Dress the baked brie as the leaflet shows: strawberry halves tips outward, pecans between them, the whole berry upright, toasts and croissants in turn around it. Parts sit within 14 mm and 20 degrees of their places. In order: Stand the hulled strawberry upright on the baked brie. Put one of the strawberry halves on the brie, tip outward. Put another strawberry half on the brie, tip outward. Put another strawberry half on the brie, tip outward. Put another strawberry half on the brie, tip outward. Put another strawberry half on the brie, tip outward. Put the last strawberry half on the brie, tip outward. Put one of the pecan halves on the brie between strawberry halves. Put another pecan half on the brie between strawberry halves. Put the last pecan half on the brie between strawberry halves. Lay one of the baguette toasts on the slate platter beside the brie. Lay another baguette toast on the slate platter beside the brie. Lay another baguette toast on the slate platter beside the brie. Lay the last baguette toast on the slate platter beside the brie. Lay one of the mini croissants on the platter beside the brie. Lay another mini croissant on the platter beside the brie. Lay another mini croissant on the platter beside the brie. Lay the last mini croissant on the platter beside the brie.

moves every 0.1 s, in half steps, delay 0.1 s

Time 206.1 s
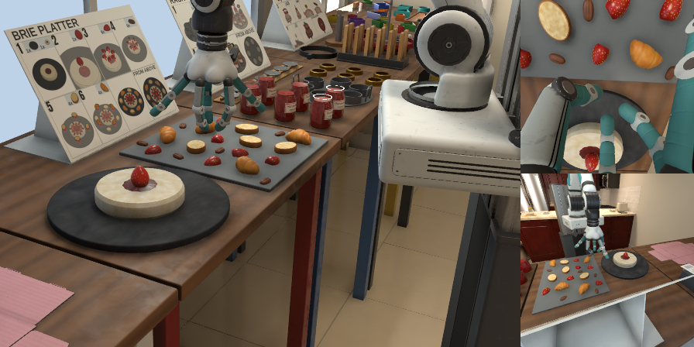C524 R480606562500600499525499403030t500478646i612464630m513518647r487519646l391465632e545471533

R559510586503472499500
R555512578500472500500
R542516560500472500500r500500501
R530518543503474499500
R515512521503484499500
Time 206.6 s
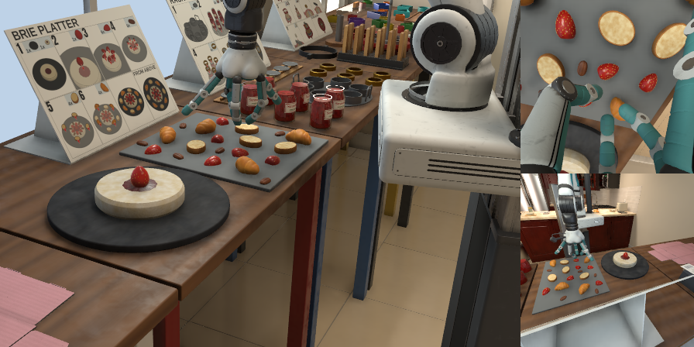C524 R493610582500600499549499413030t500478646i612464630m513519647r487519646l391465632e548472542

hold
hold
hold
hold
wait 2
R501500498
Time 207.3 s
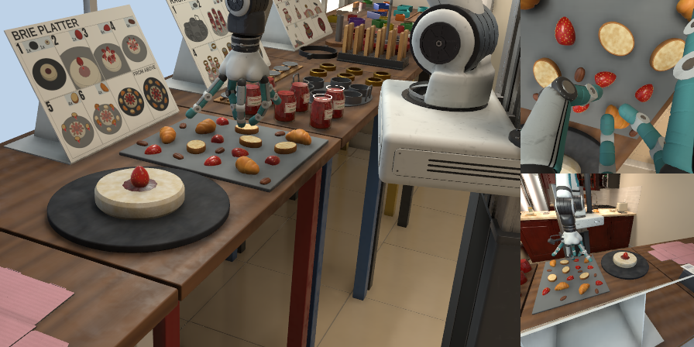C524 R494611583500600500553500415030t500478646i612464630m513519647r487519647l391465632e548472543

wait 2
R503498499
hold
R503510499500498500500t500497501m502502500r498502500
R500532500500496500500
R500552500500494500500
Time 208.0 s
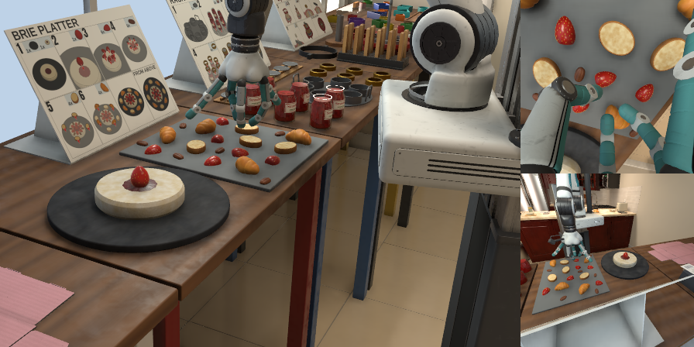C524 R494612583500600500553500415030t500477646i612464630m514519647r487519647l391465632e547473544

R499560502500494500500t500499500
R502558501500494500500
R502548501
R503534499
R503522499
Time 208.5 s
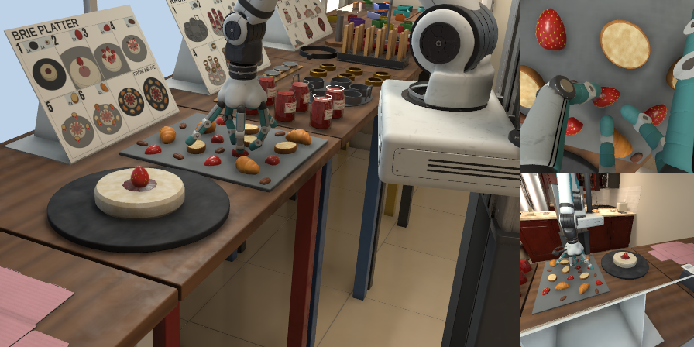C524 R493627584501600500557499418035t500475647i612464630m515521647r485520647l391465632e539480550

R503512499
hold
hold
R503502499
R503500499t500501500m499499500r501499500
Rt500504500m497496500r503496500
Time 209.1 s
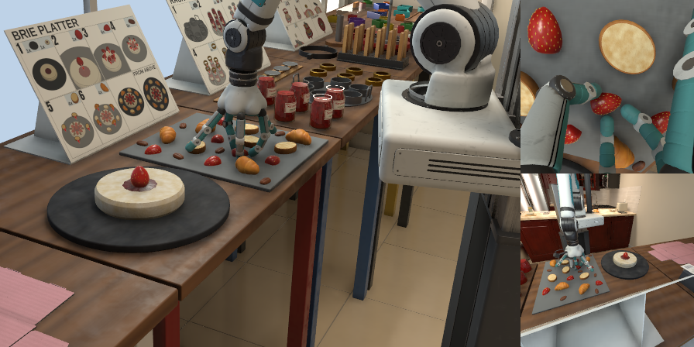C524 R493630584500600500557500418034t500475646i612464630m515521646r485520646l391465632e537481551

Rt500505500
Rm497496500r503496500
Rt500504500m497496500r503496500
Rt500499500m497496500r500501500
Rt500502499m499499499r501499499l497499497
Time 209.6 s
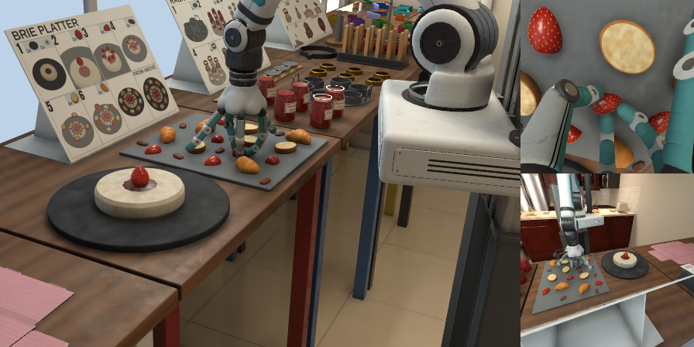C524 R493629584500600500557500418025t500480647i612464630m512516647r488516647l391465632e537481551

Ri499500500r501499499l498499498
Rt500503499i499500501r501498499l499499499
Ri499500501
Rm500499500l499500499
hold
hold
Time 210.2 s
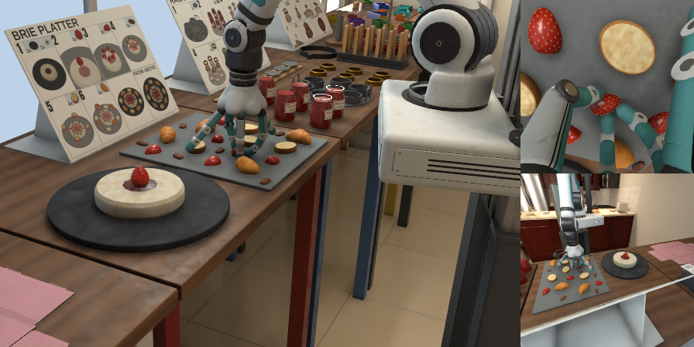C524 R493630584500600500557500418024t500480646i610464632m512516646r488517646l390464632e537481551

R501480498500502500500
R500458493500506500500i499500501l499499499
R490436475500512500500
R481430452500518500500l498499498
R469440430500520500500
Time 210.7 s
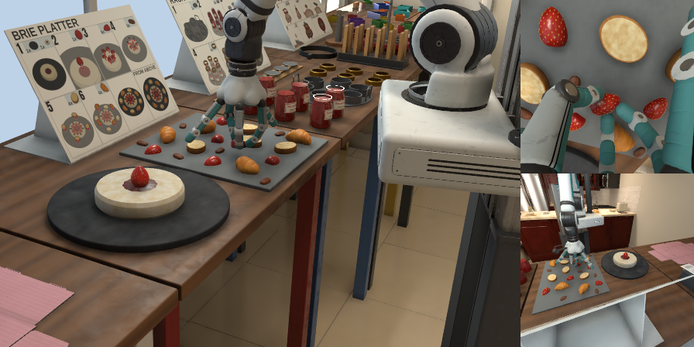C524 R492622581500600500553500415024t500480646i610464632m512516646r488517646l392465634e541477547

R462458411500520500500
R457474404500520500500
R457482404497520501500
R456486405497520501500
R456486405499520502500
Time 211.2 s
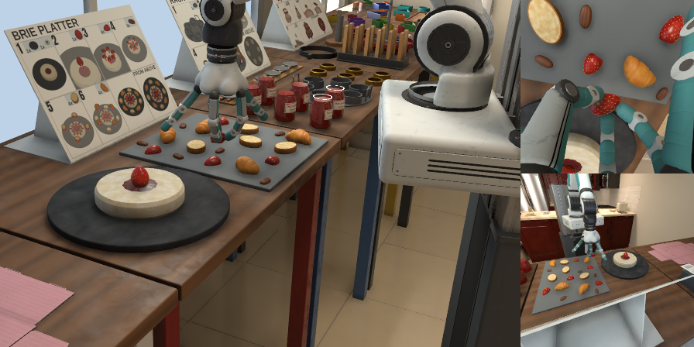C524 R482612558500600501536500407024t500480646i609464632m512516646r488517646l393465635e544472534

R457486404499520502500
R458486402497522501500
R456488403498522499500
R456488405498520499500
R458490409499520502500
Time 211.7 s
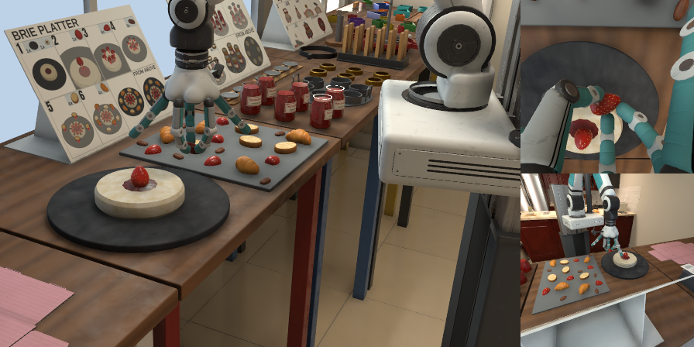C524 R470608532501600501517501401024t500480646i609464632m512516646r488517646l393465635e540472523

R464494415499520502500
R471502434499520502500
R480508457497520501500
R491506480497512501500
hold
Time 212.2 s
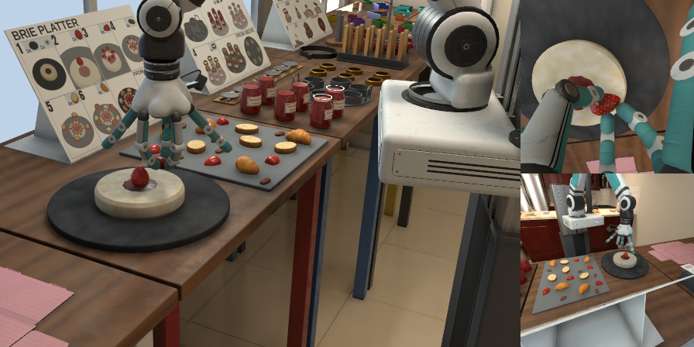C524 R460608512500600501498501400024t500480646i609464632m512516646r488517646l393465635e534475516

hold
R502498501
R502502501
R503520502
R504538505
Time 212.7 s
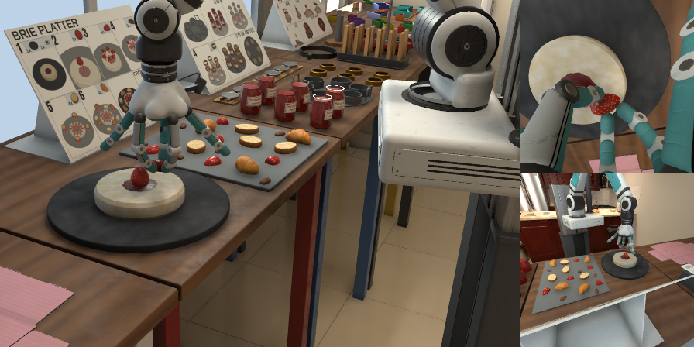C524 R460609511500600500497500400024t500480646i609464632m512516646r488517646l393465635e534476516

R502542504
R502536501
R502524501
R503512502r500498500l498500498
R503504502t500501500r500499500l499500499
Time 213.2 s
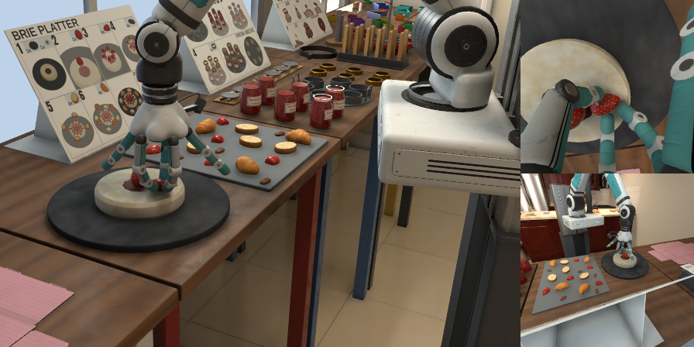C524 R460618511500600500497500400024t500480646i609464632m512516646r488517646l393465635e528480515

Rt500499500m500501500r500501500l499500500
Rm501501500
Rt500499500r499501500
Rt500498500m501502500r499501500l499499499
Rt500498500m502502500r498502500
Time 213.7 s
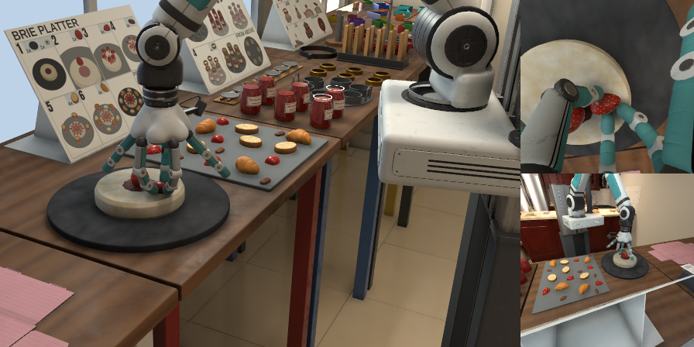C524 R460619511500600500497500400026t500479647i609464632m512516646r488518647l394466635e528480515

Rt500498500i501500499m502502500r499501500l498499498
Ri502499498m501502500l496499497
Rt500499500i503499497l495499496
hold
Ri504499496
Rl499500499
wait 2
Ri503499497l498499498
hold
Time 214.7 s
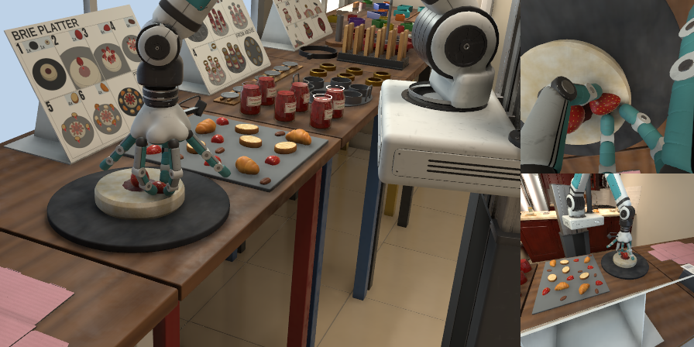C524 R460619511500600500497500400031t500476647i610464632m514519646r486519647l389464631e528480515

R502498504i504499496l498499498
hold
hold
hold
R502478501
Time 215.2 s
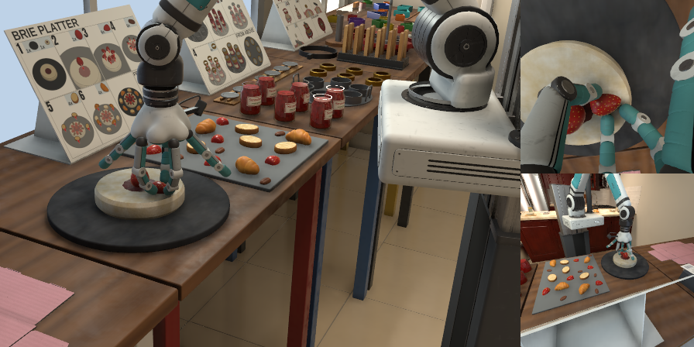C524 R460619512500600500497500400031t500476647i610464631m514519646r486519647l387463629e528480516

R503458507500502500500
R507446533500508500500
R513446561500512500500t500498500m501501500r499501500
R516460586500514500500
R519478600500514500500t500499500
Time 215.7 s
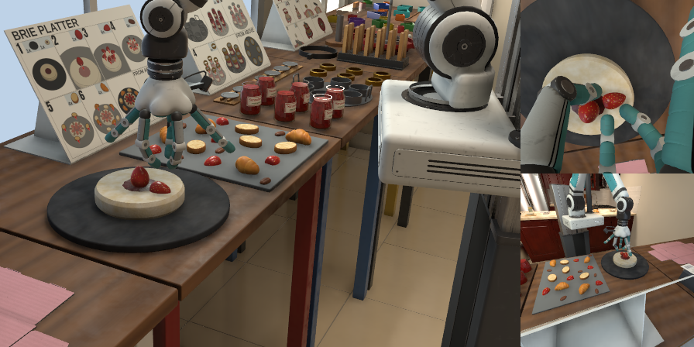C524 R462608520500600500491500400032t500476647i610464631m514519646r486519647l387463629e534475518

R518492605500512500500
R518498605500512500500
R521500604501514498500
R521500604503514499500
R518500605502514501500
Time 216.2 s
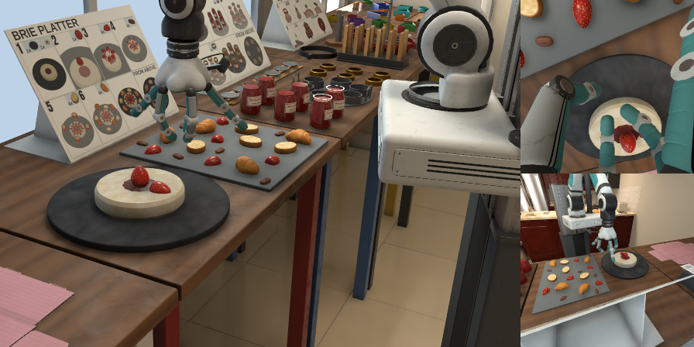C524 R466607548500600499478499402034t500475647i610464631m515520646r486520647l387463629e538474529

R518500605502514501500
R520500606500514500500
R520500603500512500500
R520500603503512499500
R518500605503514499500
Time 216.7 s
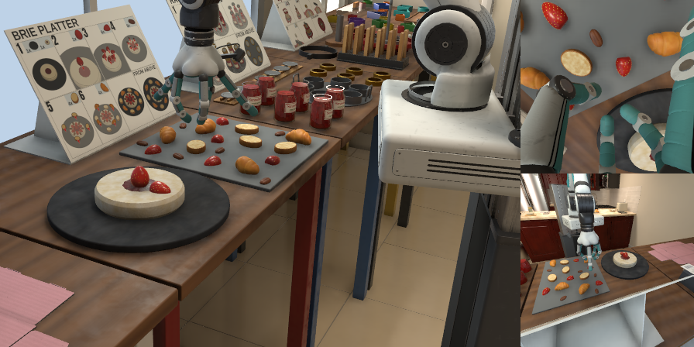C524 R471607576500600499466499406034t500475647i610464631m515520646r486520647l387463629e538476540

R520500603500514500500
R520500603500514500500
R520500603503514499500
R520500603503514499500
R520500603502514501500
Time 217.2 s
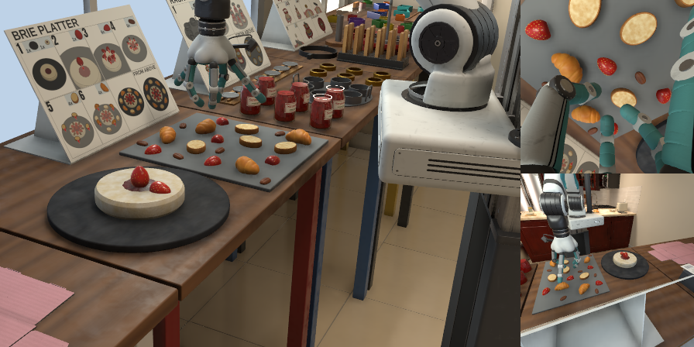C524 R476608604500600500454500411034t500475647i611464631m515520646r486520647l387463629e538481553

R520502603502514501500
R518504597500512500500
R517506589500512500500
R513512568503514499500
R510514544503514499500
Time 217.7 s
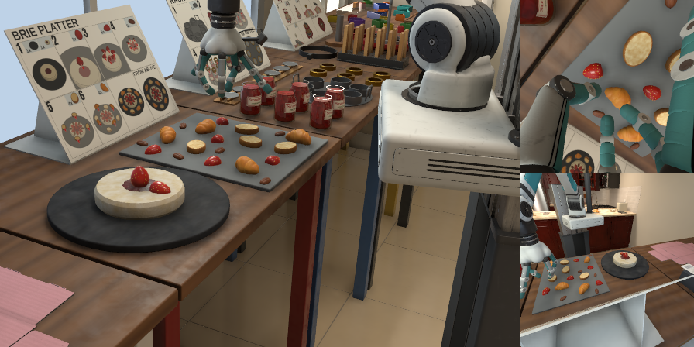C524 R480609630500600499444499417034t500475647i611464631m515520646r486520647l387463629e538490566

R504508519
R502502504
hold
hold
hold
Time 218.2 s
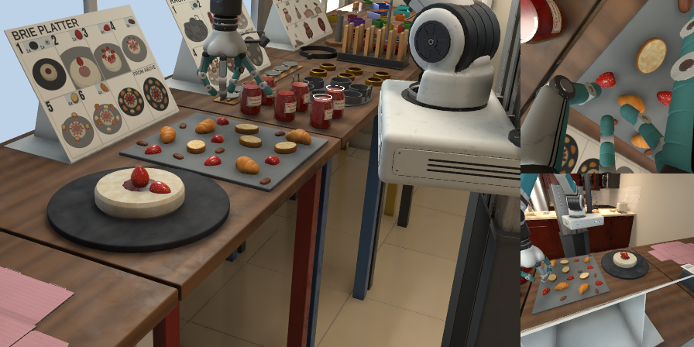C524 R481611635500600500440500420034t500475647i611464631m515520646r486520647l387463629e537494570

hold
R500496496
R502496494
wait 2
R501498498
hold
R501510498
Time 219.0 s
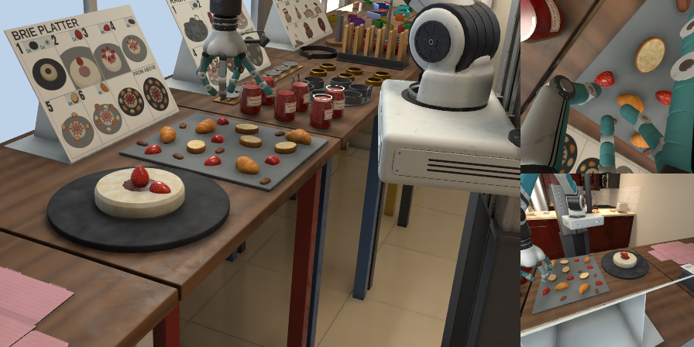C524 R481611634500600500440500420034t500475647i611464631m515520646r486520647l387463629e537493569

R501532498
R499550497500498500500
R499560497500496500500
R502558497
R501548498
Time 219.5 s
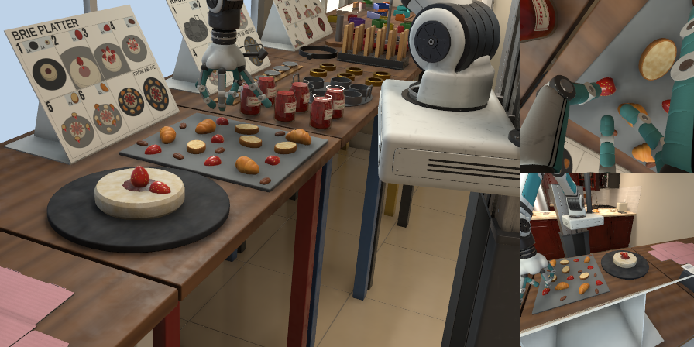C524 R480621634501600500441500419034t500475647i611464631m515520646r486520647l387463629e534498572

R501532498
R501520498
R503510499
hold
hold
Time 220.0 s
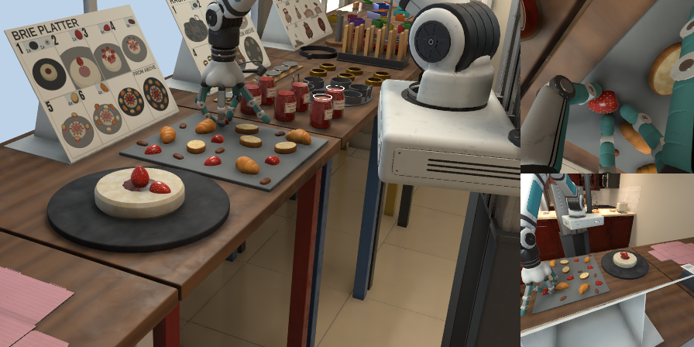C524 R480630634500600500441500419033t500475646i611464631m515520646r486520646l387463629e532503575

Rt500501500i502499498m499499500r500499500
Rt500505500m497497500r502496500
hold
Rt500505500m497496500r502496500
Rt500505500m498496500r503496500
Rt500499500m501500500r503496500
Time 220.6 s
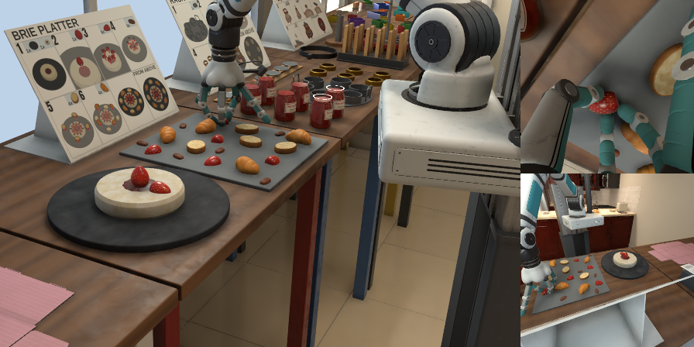C524 R480629634500600500441500419025t500480647i611464631m512517647r488517647l387463629e532503575

R502502497t500502499m499498499r501499499l501500501
Ri500500499l502501502
Ri499500500l503501502
Rl503501502
Ri501500499m500499499l502501502
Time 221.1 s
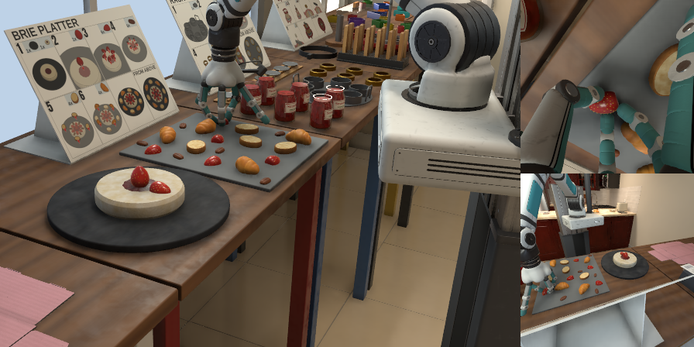C524 R480630634500600500441500419024t500480647i608465634m512517647r488516646l390464631e532503574

Rl503501502
hold
R502498497
R502482497499502502500
R502462494499508502500
R500440478499518502500l500500501
R494430458499528502500r500498499
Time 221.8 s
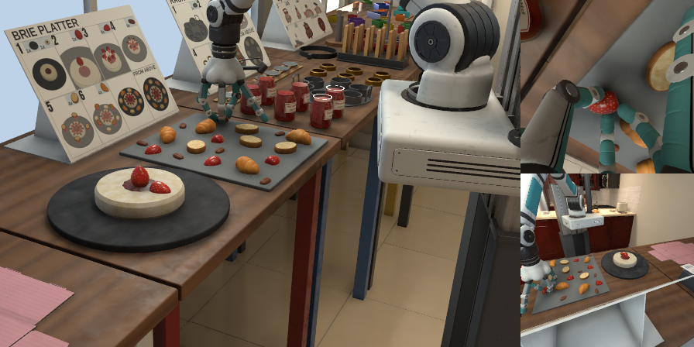C524 R480626634500600500439500421024t500481647i606466635m512517646r488516646l393465634e534500573

R488438433498534503500
R485456416496536502500
R484472407496536502500m500499500l500500499
R483482404496536502500
R482486403496534502500
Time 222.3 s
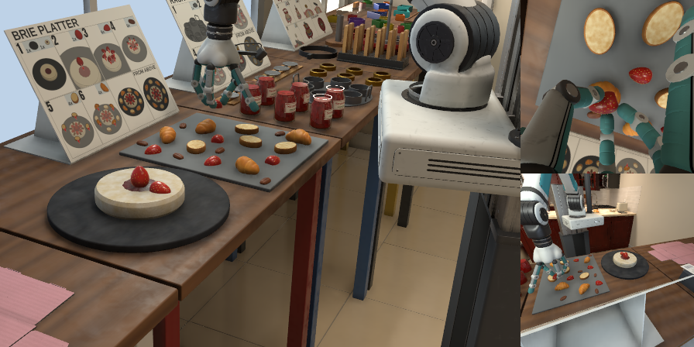C524 R477613616497600498418497443024t500481647i606466635m512517646r488516646l394466635e537487561

R482488403496534502500
R482490403496534502500
R483490404494534501500
R483490404494534501500
R483492404494536501500
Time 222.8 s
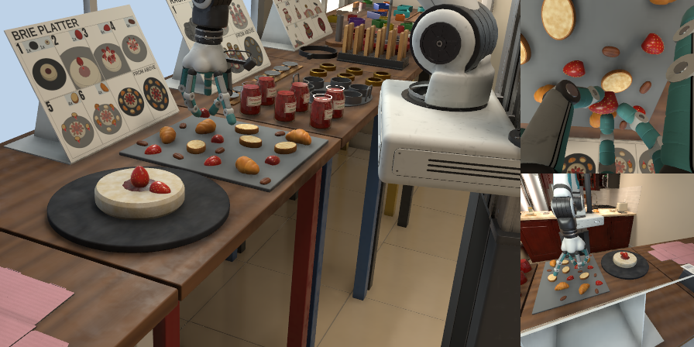C524 R471610589495600497404494472024t500481647i606466635m512516646r488516646l393465633e538480549

R482490403494536501500
R482490403494534501500
R483490404494534501500
R483490404494534501500
R483490404493534503500
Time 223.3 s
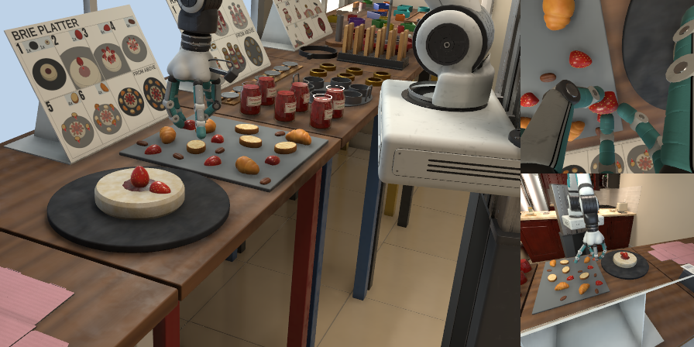C524 R466608563492600495400493505024t500481647i606466635m512516646r488516646l393465633e539475537

R482490405493534503500
R482492405493534500500
R482492405493534500500t500502499m499500500l500500501
R485494409493536500500
R487498420493536500500
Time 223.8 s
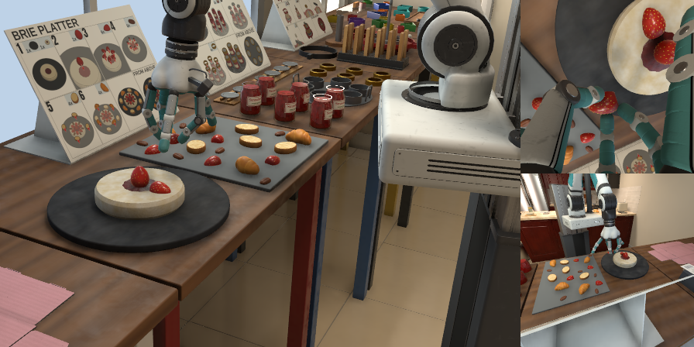C524 R461606537490599493407493536024t500481647i606466635m512517646r488516646l393465633e539473527

R489506439493534500500
R493510460492532502500
R499506480494520501500
hold
hold
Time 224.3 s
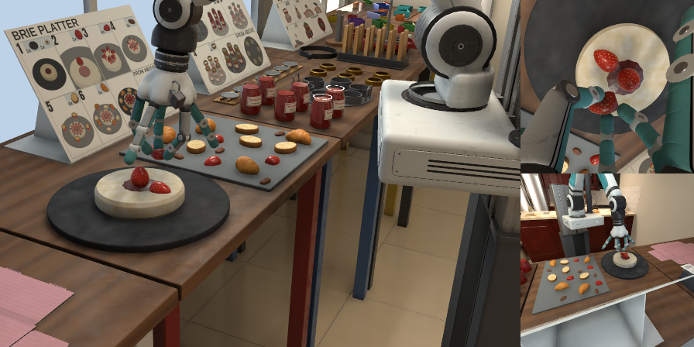C524 R458608522487599491421495562024t500481646i606466635m512517646r488516646l393465634e538473522

hold
hold
hold
R501500506
R503500507
hold
